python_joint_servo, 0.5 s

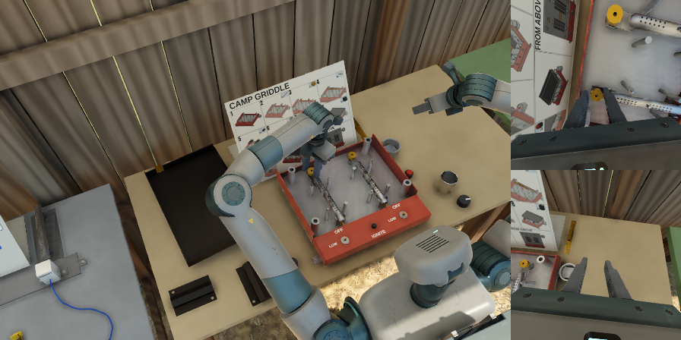R joints 150 58 -114 115 -79 83 53, 565 -342 191, 57 0 -82, 0 -100 0, 39. L joints 123 20 -101 94 -60 89 3, 563 45 66, 1 1 -100, -93 -37 -2, 34. Torso joints 440. Base. Camera -149 462 1239, 55 -18 -82, -37 -93 -5
right.servo_j([2.621, 1.021, -1.989, 2.007, -1.382, 1.443, 0.931])
right.gripper.move(0.039)
left.servo_j([2.150, 0.345, -1.764, 1.648, -1.048, 1.553, 0.050])
left.gripper.move(0.034)
torso.move(0.440)
base.move(0.000, 0.000, 0.000)

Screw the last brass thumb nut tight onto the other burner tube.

left.servo_j([2.236, 0.323, -1.857, 1.619, -0.950, 1.506, 0.669])
